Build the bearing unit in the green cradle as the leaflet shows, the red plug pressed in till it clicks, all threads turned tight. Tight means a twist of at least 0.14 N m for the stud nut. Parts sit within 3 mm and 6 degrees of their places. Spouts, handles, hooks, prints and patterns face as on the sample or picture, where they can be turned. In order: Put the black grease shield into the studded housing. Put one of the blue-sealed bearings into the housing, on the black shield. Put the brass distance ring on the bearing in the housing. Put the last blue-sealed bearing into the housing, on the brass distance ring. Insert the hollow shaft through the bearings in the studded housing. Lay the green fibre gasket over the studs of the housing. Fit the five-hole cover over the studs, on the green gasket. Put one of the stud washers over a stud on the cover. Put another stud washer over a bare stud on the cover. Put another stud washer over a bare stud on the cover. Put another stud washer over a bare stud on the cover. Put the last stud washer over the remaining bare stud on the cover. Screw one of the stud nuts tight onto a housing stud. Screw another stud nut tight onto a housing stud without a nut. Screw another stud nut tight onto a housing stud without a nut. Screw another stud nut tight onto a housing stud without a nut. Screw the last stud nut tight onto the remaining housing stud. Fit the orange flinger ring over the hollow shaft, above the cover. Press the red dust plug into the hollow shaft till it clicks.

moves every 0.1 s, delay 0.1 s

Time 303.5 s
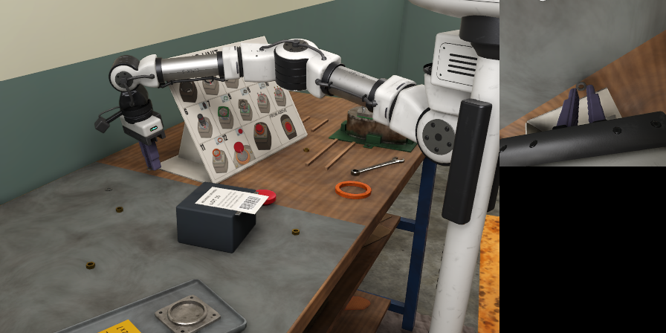C522 R441620551518597515435500576014e521557538

R497443497
R497441495500502500500
R501442495500503500500
R507442494
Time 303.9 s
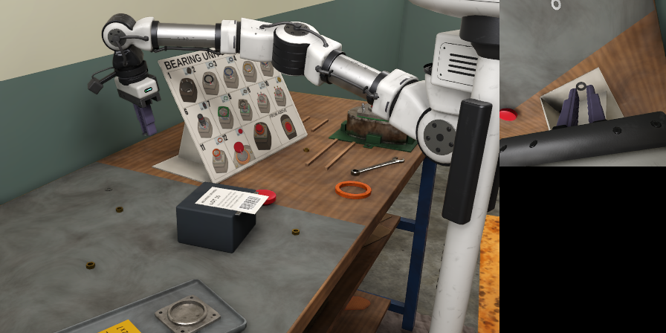C522 R440597549518597515437500578014e519548532

R516444494500502500500
R526449493500503500500
R536457492500504500500
R545467491500504499500
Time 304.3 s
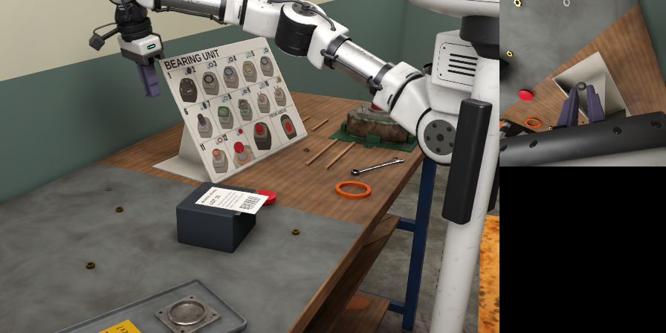C522 R445574547518597514440500580014e523537531

R552475491500503499500
R556485491499503499500
R559493491e556485526
R560498491499503499500e555494526
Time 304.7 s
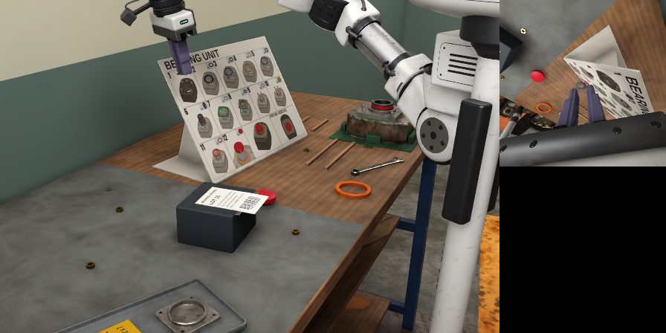C522 R465563543518597514444499583014e542526540

R560500492e555497522
R560501492499503499500e555496517
R560502492e553502516
R560501494499503499500e551510517
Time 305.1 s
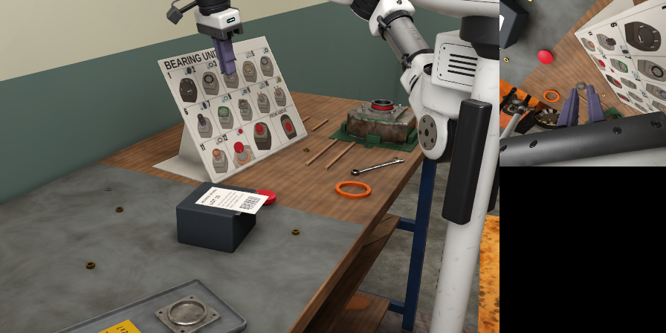C522 R488562540519597513446499584014e564523549

R560501499e552512514
R559501505500503500500e555510509
R558501511500503500500e557509504
R556501519499503499500e556509500
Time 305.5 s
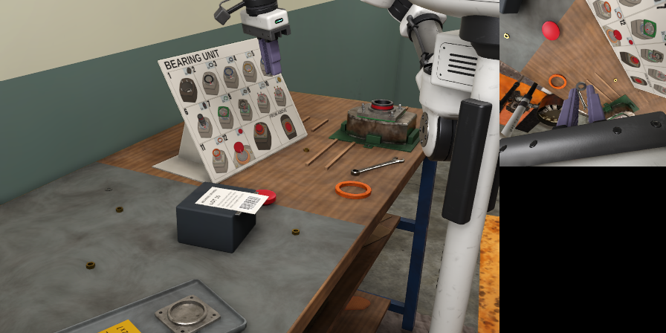C522 R512562539519597512449499586014e585526554

R552501527499503499500e555508495
R546501535499503500500e551506491
R541500541500503500500e544504489
R535500548500503500500e534503490
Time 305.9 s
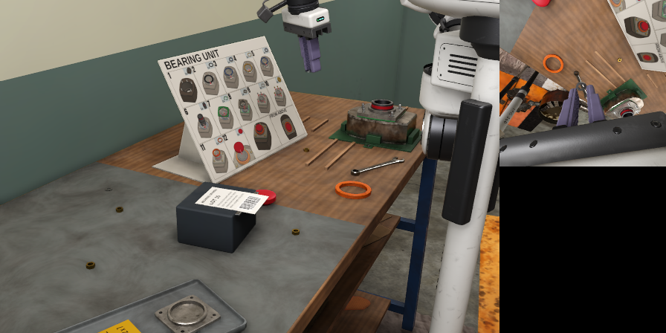C522 R533563549519597511452500588014e608530553

R529500552e525503492
R524501554500502500500e516504496
R521502555500502499500e509503498
R521505555500503499500e506501498
